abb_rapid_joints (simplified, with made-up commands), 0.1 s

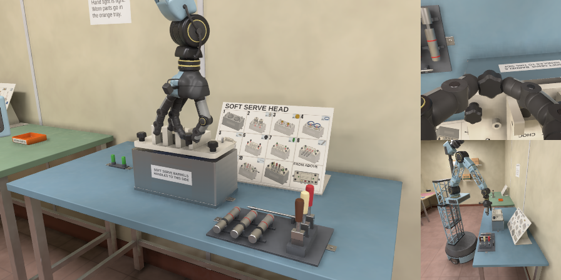R joints 23 34 9 117 -3 31 -112, 613 -132 246, -1 6 -100, -18 98 7, 24, tips 0 -26 176, 30 95 176, 0 22 178, -30 94 176. Torso joints 607. Base. Camera 7 -876 486, 66 71 -26, 73 -68 -3
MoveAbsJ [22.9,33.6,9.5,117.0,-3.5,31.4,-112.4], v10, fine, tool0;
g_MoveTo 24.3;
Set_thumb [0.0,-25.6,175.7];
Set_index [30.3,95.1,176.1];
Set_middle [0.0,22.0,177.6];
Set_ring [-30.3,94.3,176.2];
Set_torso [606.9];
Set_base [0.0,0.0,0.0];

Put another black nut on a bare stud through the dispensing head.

MoveAbsJ [21.3,31.6,8.5,114.4,-1.5,35.4,-106.8], v300, fine, tool0;
g_MoveTo 9.3;
Set_thumb [0.0,-18.1,173.6];
Set_index [30.3,95.5,175.9];
Set_middle [0.0,11.5,174.2];
Set_ring [-30.3,94.1,176.3];
